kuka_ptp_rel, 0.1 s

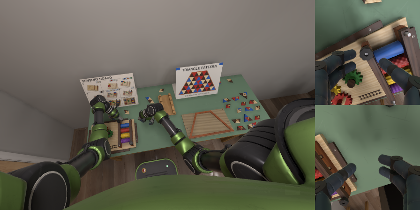R joints -25 1 87 32 -63 125, 452 15 136, -1 1 -100, -31 -95 0, 37, tips 0 -28 145, 12 26 146, -12 26 147. L joints 9 18 63 30 -107 51, 520 240 115, 0 0 -100, -52 -85 0, 38, tips 0 28 146, 12 -27 146, -12 -27 146. Torso joints 837. Base. Camera 99 -10 1025, 48 -8 -88, -16 -99 0

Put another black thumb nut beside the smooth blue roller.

R: PTP_REL {A1 2.12, A2 0.81, A3 -2.08, A4 -4.05, A5 3.77, A6 7.44}
R: GRIP(37.8)
L: PTP_REL {A1 0.00, A2 0.03, A3 -0.05, A4 0.00, A5 0.01, A6 -0.01}
L: GRIP(38.0)
